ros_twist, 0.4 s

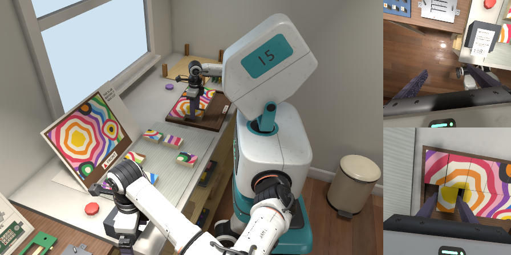R 316 -524 887, -1 0 -100, -25 -97 0, 61. L 419 340 1052, 0 0 -100, 0 -100 0, 128. Base. Camera 244 796 1805, 5 -79 -61, -100 -7 1

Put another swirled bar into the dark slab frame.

right_twist: {linear: {x: 0.000, y: 0.004, z: 0.064}, angular: {x: 0.00, y: 0.00, z: 0.00}}
right_gripper: {position: 0.061}
left_twist: {linear: {x: 0.000, y: 0.000, z: 0.000}, angular: {x: 0.00, y: 0.00, z: 0.00}}
left_gripper: {position: 0.128}
cmd_vel: {linear: {x: 0.000, y: 0.000}, angular: {z: 0.000}}
